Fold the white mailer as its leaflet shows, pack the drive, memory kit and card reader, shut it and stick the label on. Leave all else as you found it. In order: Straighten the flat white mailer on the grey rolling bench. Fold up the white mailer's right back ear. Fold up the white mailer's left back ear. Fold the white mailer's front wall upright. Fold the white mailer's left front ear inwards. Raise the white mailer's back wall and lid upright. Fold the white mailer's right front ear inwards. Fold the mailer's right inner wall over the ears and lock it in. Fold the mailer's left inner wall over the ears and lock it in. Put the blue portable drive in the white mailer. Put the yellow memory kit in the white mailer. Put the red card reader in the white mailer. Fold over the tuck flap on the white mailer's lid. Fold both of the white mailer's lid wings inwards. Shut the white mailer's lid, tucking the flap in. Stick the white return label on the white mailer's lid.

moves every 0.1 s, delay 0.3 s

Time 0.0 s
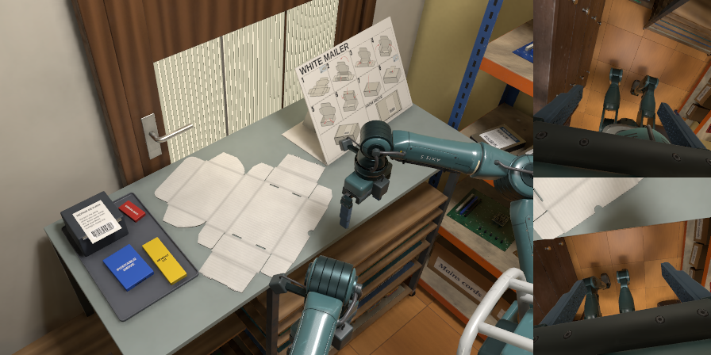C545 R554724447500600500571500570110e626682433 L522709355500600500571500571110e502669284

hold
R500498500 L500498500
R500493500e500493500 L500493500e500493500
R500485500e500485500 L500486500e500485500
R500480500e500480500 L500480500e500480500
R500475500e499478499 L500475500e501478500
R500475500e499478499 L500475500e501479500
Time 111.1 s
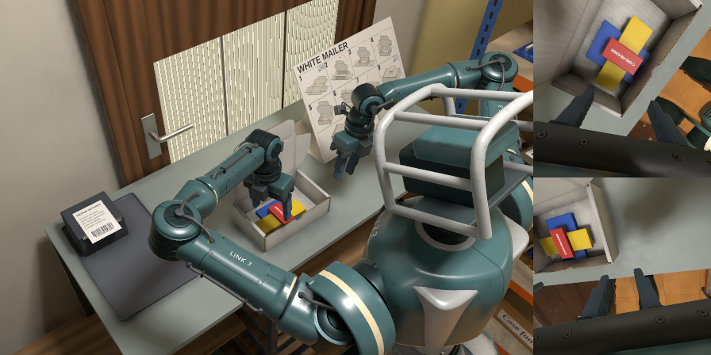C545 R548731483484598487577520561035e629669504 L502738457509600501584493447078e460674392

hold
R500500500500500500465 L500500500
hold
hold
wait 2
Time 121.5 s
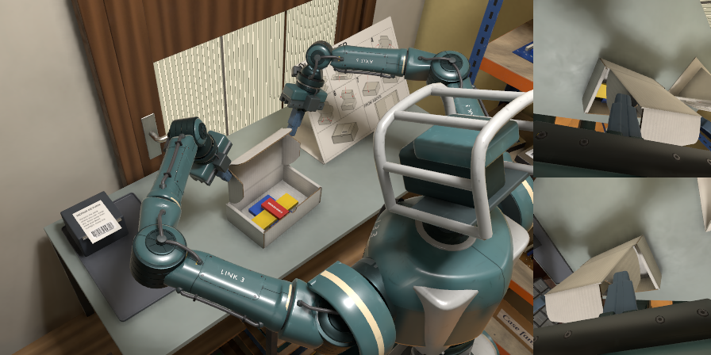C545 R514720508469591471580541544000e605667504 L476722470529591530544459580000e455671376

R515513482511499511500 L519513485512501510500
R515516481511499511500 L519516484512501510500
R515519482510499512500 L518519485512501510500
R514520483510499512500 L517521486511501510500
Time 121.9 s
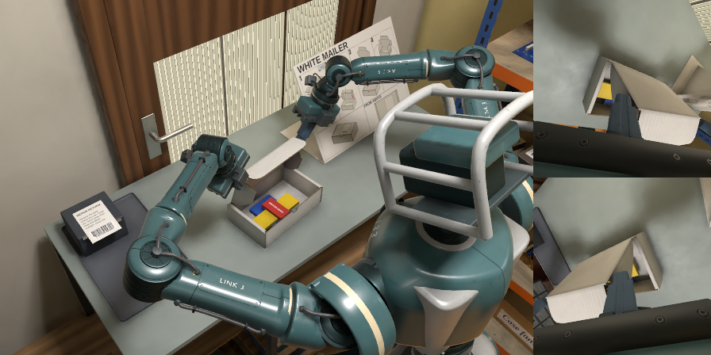C545 R521723500456589486574545550000e621664504 L484724463515589544550455574000e454669365

R512521485511499511500e520508499 L515521487511501510500
R510521487510499511500e518518502 L513521489511500510500
R509520488508499510500e515527504 L511520491510500509500
R508517491506499507500e513527504 L508518492507501506500
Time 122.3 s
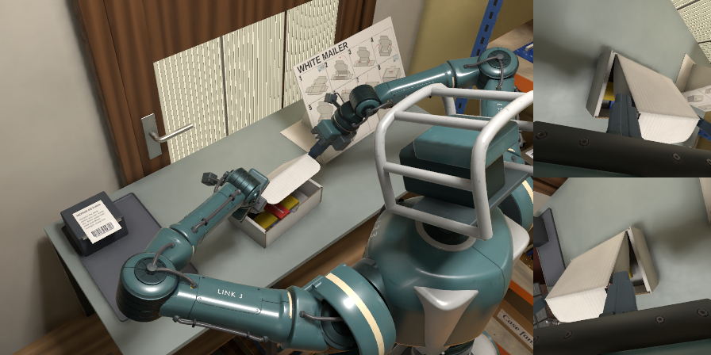C545 R528731494442581500566547558000e632666503 L491732456501581558559453566000e453672360

R510508502503497502500e514514499 L498509489502503503500
R513499511501496498500e516504495 L489500486498504501500
R509496509500497498500e512500496 L491496491498503500500
Re504501499 L496499497
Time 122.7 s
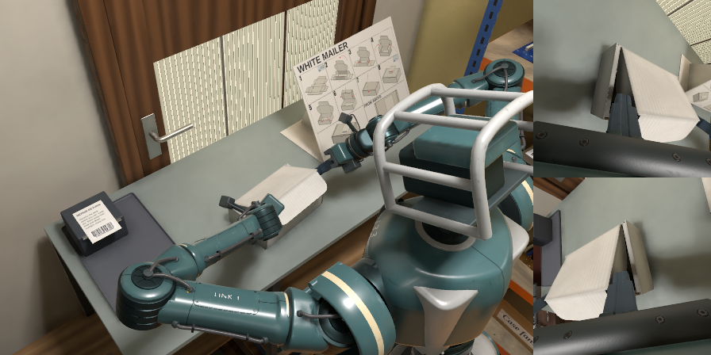C545 R532739490433574508560547565000e638675504 L494740452492573567565452559000e452677359

R500501501500500499500
hold
hold
R503498502499499498500 L493490496496507505540
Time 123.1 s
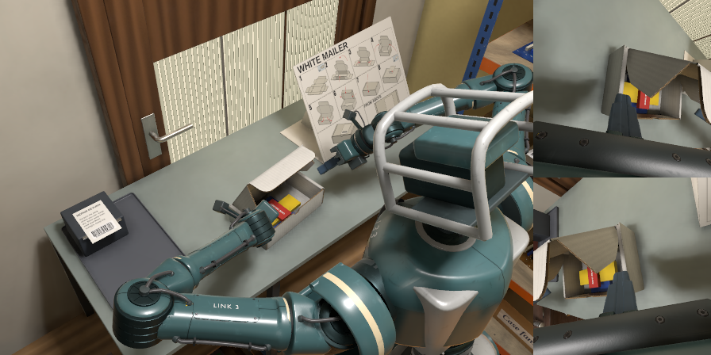C545 R535738493434575506558546567000e641676503 L491739449494575566567454558000e452677354

R505496505498497496500e503499498 L486480492492514510540
R506495506497496494500e503501499 L484475490489520512540
R507494506497496492500 L484474491488525514540
R508493507497495491500 L488476496488530513540
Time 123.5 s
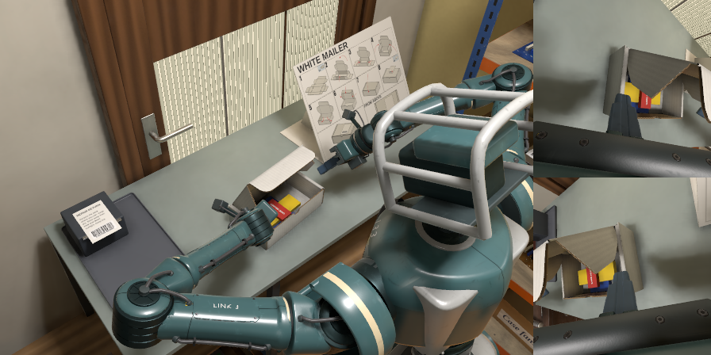C545 R535737494436577505559545567000e642675503 L488736448495577563573460555004e453672350

R508492508496495491500 L495480502488533510540
R508493508496495491500 L500484507488535508535
R509493508496494490500 L503487510488537507500e502488529
R508493507497495491500 L504489511489537506500
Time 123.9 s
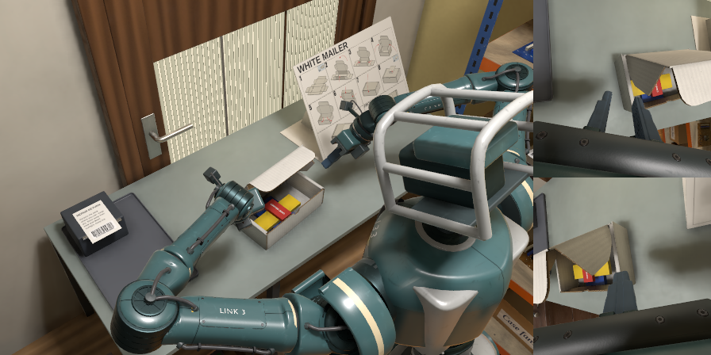C545 R539734497446584497559541569000e642674502 L482725445502587549595483526040e456666349

R506494506497496494500 L504489512489537506500
R504497503498498496500 L506490513489537506500
L508490516488536506500e512491548
L516494524488529504500e518491556
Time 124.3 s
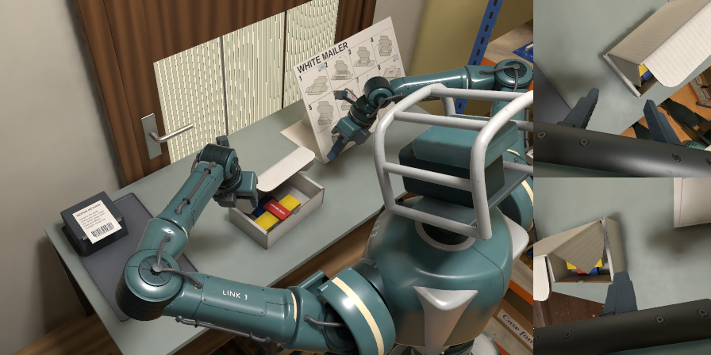C545 R542731500458590488559537572000e639672503 L483719450515595528596492474070e457662364

L527500532489518503500e524495561
L534504537490510502500e530499562
L535506537491504501500e534503556
L531506532493501501500e532506546
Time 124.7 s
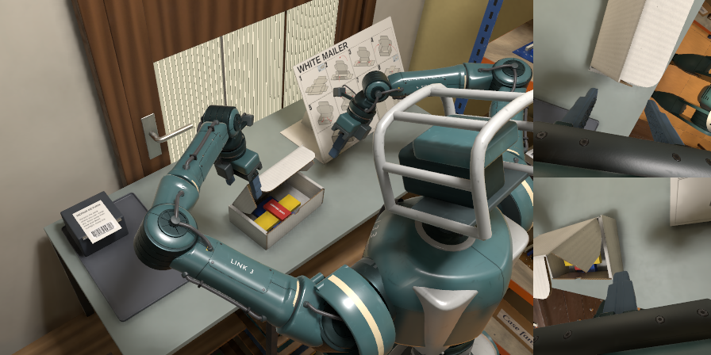C545 R543731501460591487559536572000e639672503 L489716459517599502574488434070e464659388

L524505525494500501500e527507535
L514502515e517504520
L505501505
hold
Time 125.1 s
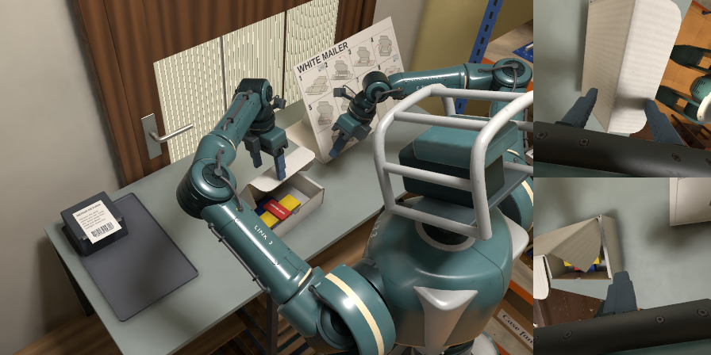C545 R543731501460591487559536572000e639672503 L503718474515598487570481431070e478661409

L499500500
L500501500500500500500
L499505501
L499510501
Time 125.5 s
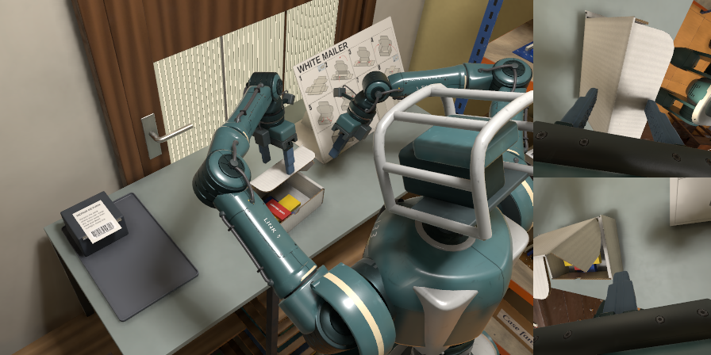C545 R543731501460591487559536572000e639672503 L506718476515598486570480432070e479662411

L501517499
L505522496
L506523494
L504521495e496505499
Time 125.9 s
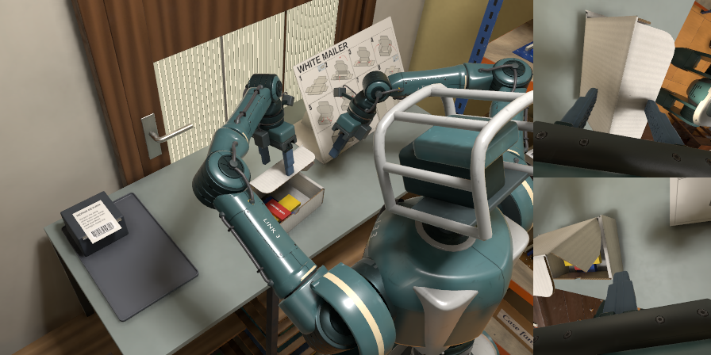C545 R543731501460591487559536572000e639672503 L506721477514598486570480432070e479664412

L503521497501500501497e498503499
L501519499504500503496
L500518499507500507500
L500518499510499510503
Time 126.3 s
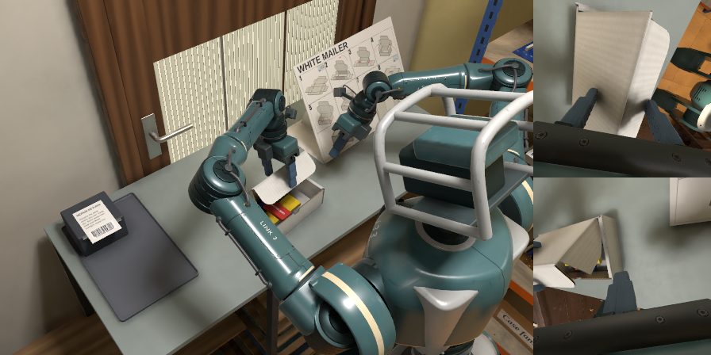C545 R543731501460591487559537572000e639672503 L508731474514598486570480431070e477666411

L501517499511499511500
L501515500511500512500
L501514499510500511500e506487498
L501512499510500509500e507487499
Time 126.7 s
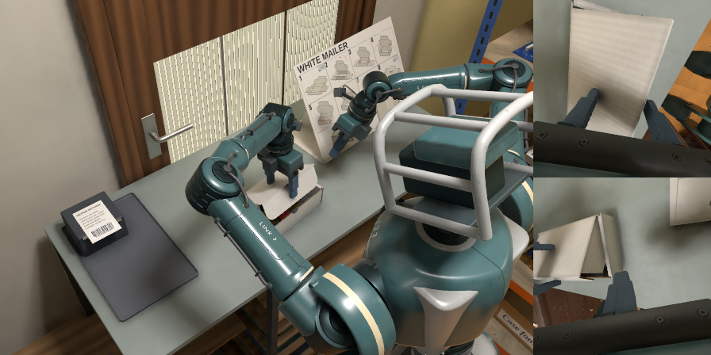C545 R543731501460591487559537572000e639672503 L509738474502600498572497430070e476663409

L501511498507500506500
L502511497502500503500
L502510497
hold
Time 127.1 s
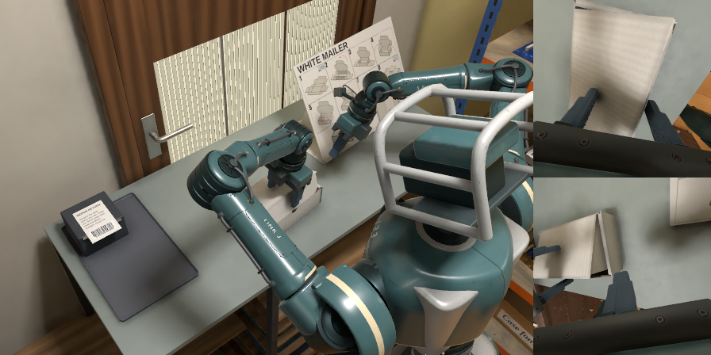C545 R543731501460591487559536572000e639672503 L509741474487598514571519432072e479657408

hold
L504510496494501495500
L505511494490501491500
L507514492489500488500
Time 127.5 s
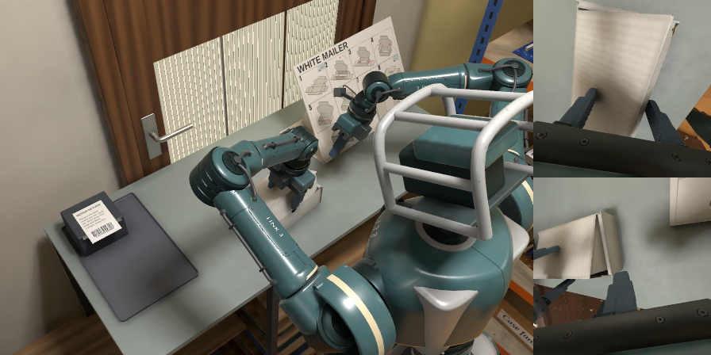C545 R543731501460591487559536572000e639672503 L509742474484597516570523432072e479657408

L509518490488500488500
L510523490489501491500
L510527489491501493500
L510528489
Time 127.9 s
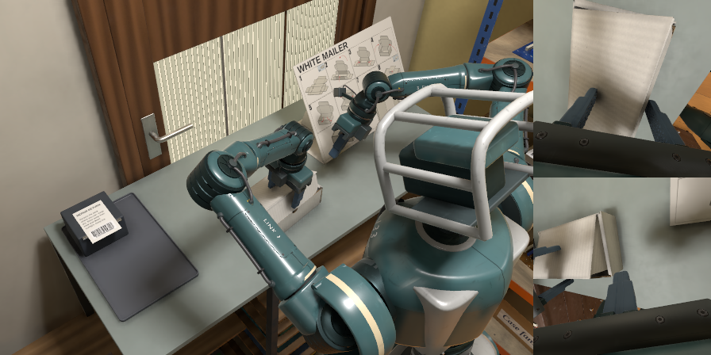C545 R543731501460591487559536572000e639672503 L509741473492599509572512431072e477661408

hold
L510528489491501492507
L510528489491501492500
hold
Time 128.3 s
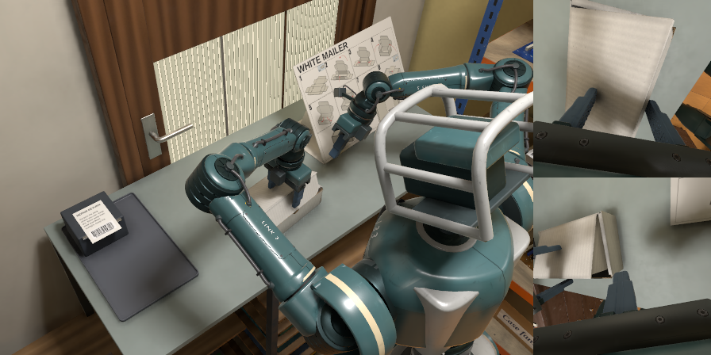C545 R543731500460591487559536572000e639672503 L509741473493599508572510431073e477661408

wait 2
L507522492493501494500
L504516495494501496500e500508505
L503512497496501497500
L502510497497501497500
L502509497
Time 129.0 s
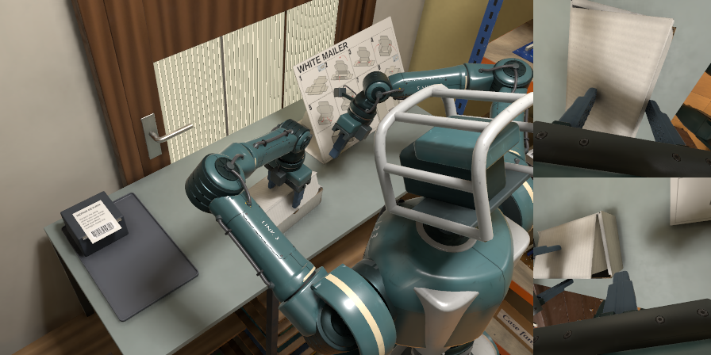C545 R543731501460591487559536572000e639672503 L509741473492599508572511431073e477660408

hold
L502509497497500498500
hold
hold
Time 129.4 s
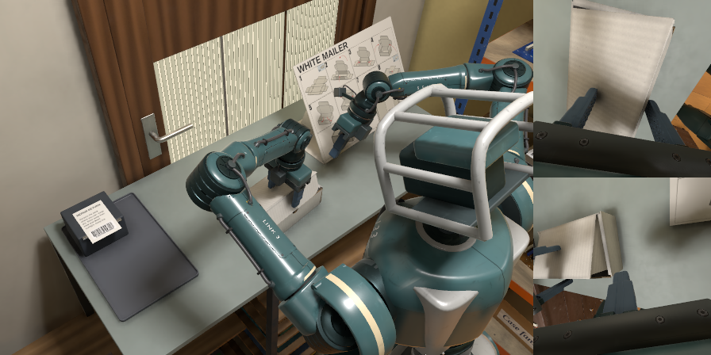C545 R543731501460591487559536572000e639672503 L509741473492599508571511431071e477660408

L501509499497500498490
L499509500
L500510500496500497489
L500507500497500497500
L500505500498500497500
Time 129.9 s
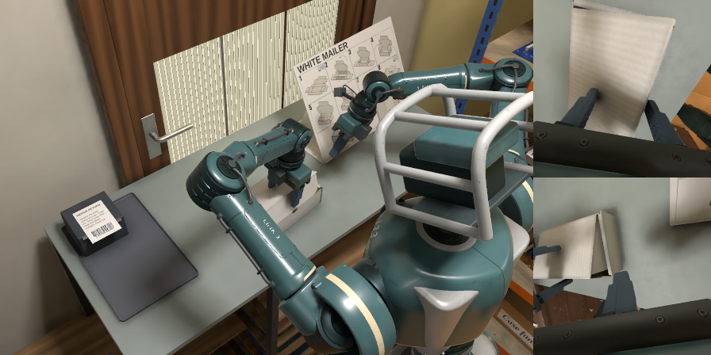C545 R543731501460591487559536572000e639672503 L509742473492599507571511431062e477660408

hold
hold
hold
L502506497498500498519
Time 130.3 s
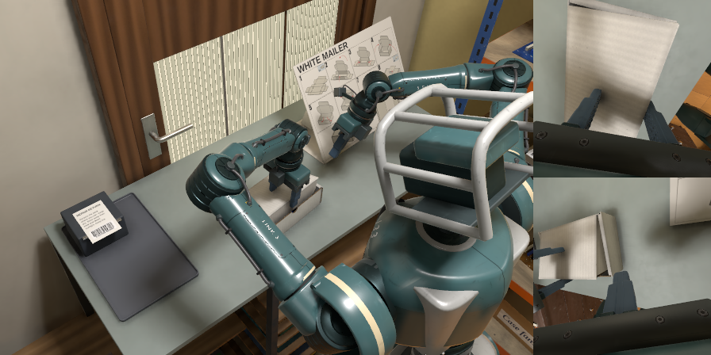C545 R543731501460591487559536572000e639672503 L509742473494600506571508430061e477662409

L505507495
L506508494497500497500
L504508496497500497500
L502509498497500497500
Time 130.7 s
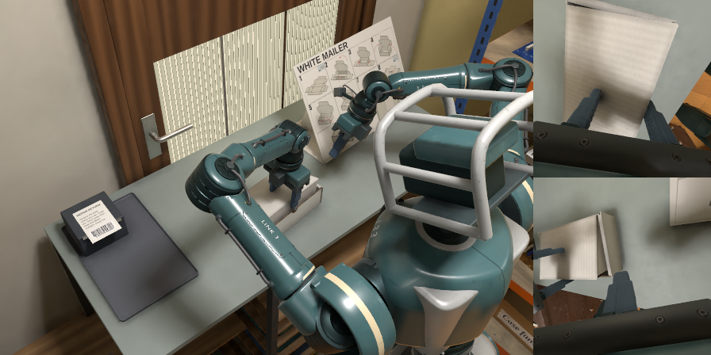C545 R543731501460591487559537572000e639672503 L510744472495600505571507430071e477662409

L502510498497500497500
L502510498496500497500
L502511498496500496500
L502511498496500496500
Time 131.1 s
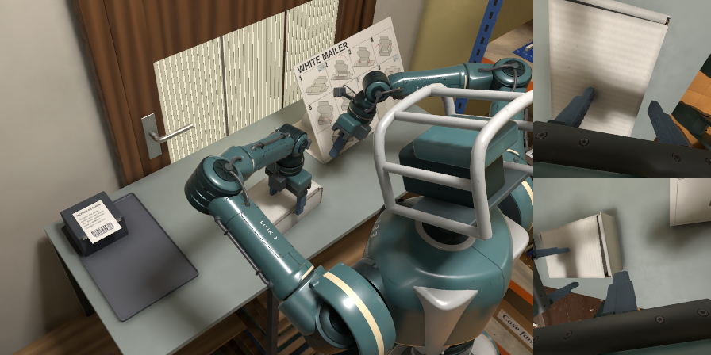C545 R543731501460591487559536572000e639672503 L511746471498600502572503430080e476664409

hold
hold
hold
L502515497496500496500
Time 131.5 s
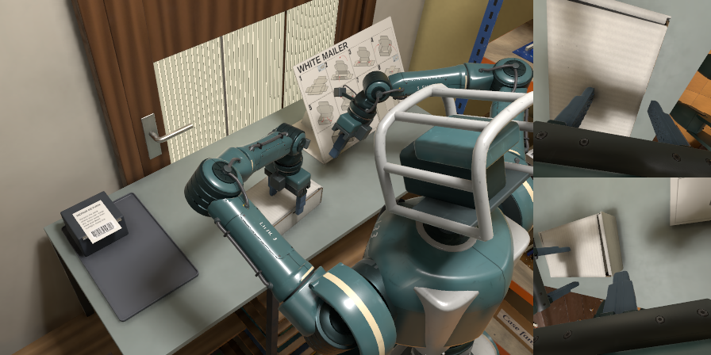C545 R543731501460591487559536572000e639672503 L511746471499600501572501430080e476665410

L503518497494500495500
L503519497
L503519496495501495500
hold
hold
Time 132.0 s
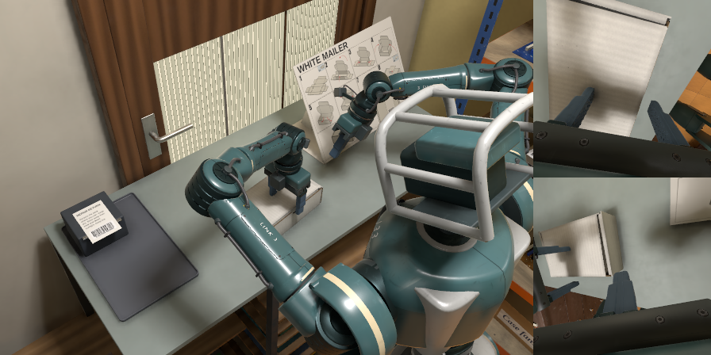C545 R543731500460591487559536572000e639672503 L511746471500600500572500431080e476666410

hold
L502509498497500497500e501503502
L500501499499500499500
L500499499500500499500
hold
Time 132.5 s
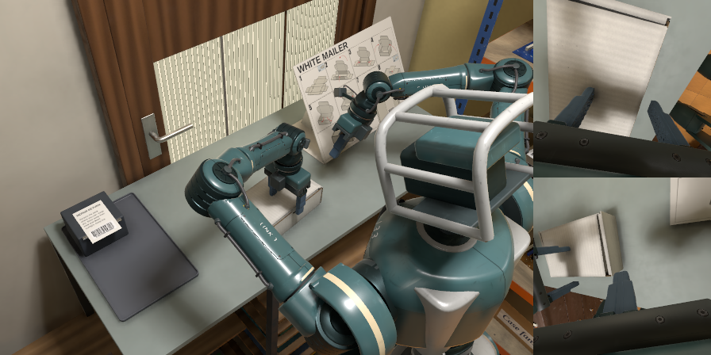C545 R543731500460591487559536572000e639672503 L511746471499600501572501431080e476664410

L501499500
hold
hold
L500500500
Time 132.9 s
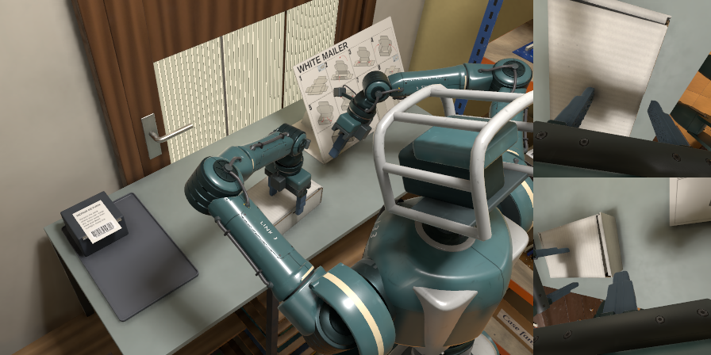C545 R543731501460591487559536572000e639672503 L511746471499600502572502431080e476664409

L500493500500500500460
L500480500500500500460
L494476494501493498460
L485485484504479496460e483487472
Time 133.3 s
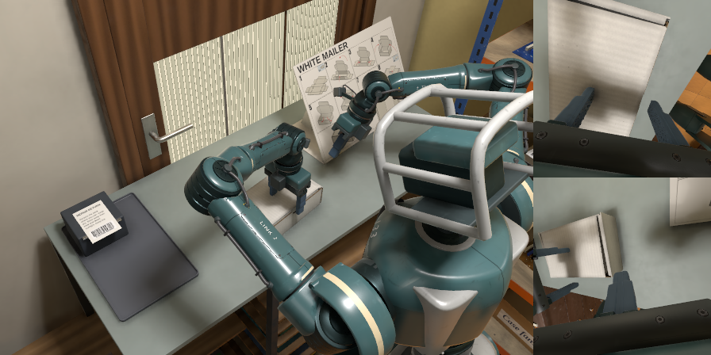C545 R543731501460591487559537572000e639672503 L511745471500600501572501431080e476664409

L478493477506469493460e477487461
L474494474507465492460e476489454
L474495474507463491460e478492451
L475496475506463491467e482495453
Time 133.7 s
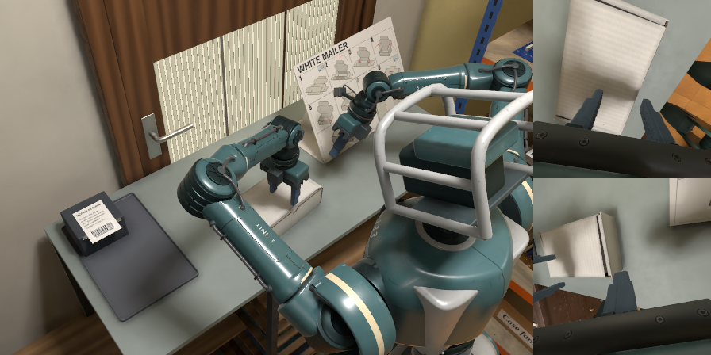C545 R543731501460591487559537572000e639672503 L507737467503600506585500447046e470658398

R498504500 L477499477505464490500e485499456
R494511498500500499500 L478503479504464489500e484508458
R491520497500500498500 L478507481503464488500e482520460
R488528496500500497500 L479510482503464487500e483527460
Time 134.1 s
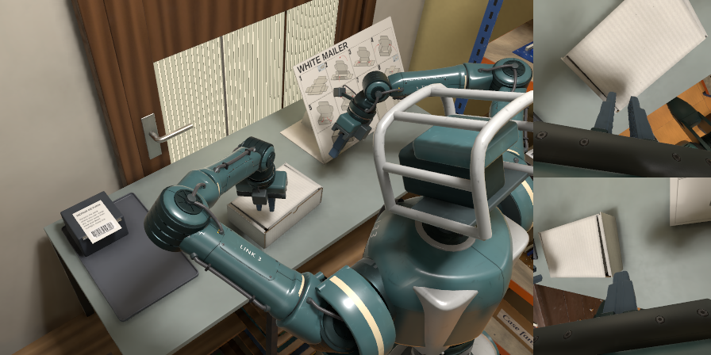C545 R543731501460591487559537572000e638672503 L496735455509597521600491500010e462656377

R488533496500501497500 L484519487503468488500e486530470
R491534496 L492534494502477492500e489529489
R494531497 L499539501501486495500e493524505
R497525497 L503535504e495522511
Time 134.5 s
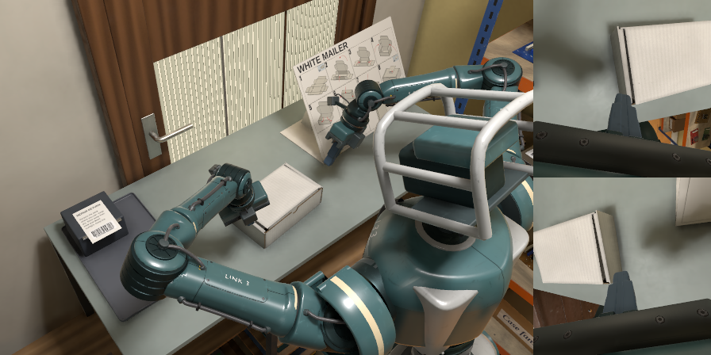C545 R538741499463592487561534572000e630674505 L487739447513594533582472550000e455667360

R499515498 L503521504e496516507
R499506499 L502509501
hold
hold
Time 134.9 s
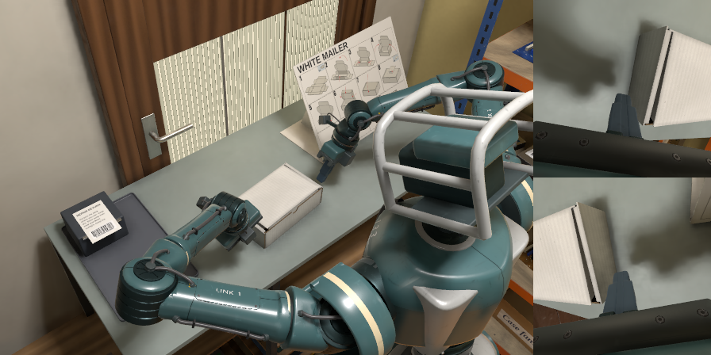C545 R536753498464592487561534571000e626677507 L487754447513592536570466563000e452676363

hold
R496500495 L505500503
R492500490 L510500506
R491500490 L510500508
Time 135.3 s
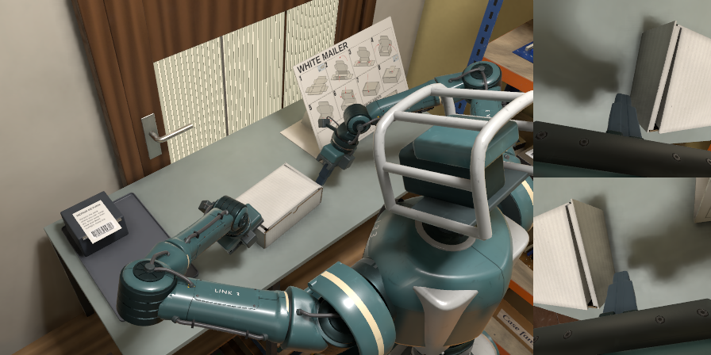C545 R536754498464592487561534571000e626677507 L487755447512592536570466563000e452677363

R493500492 L507500507
L504500504
hold
hold
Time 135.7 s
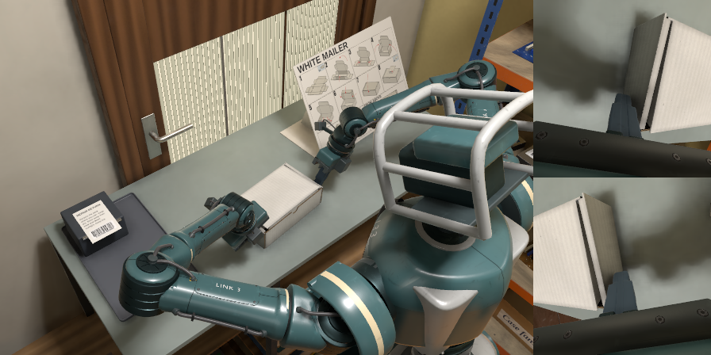C545 R533754494464592487561534571000e622676507 L491755450512592536570466563000e453676368

R498500498500500500500 L503500502
R496499497 L504499504
R495495498 L503494505
R494488499 L500488506
R491481502 L497481509
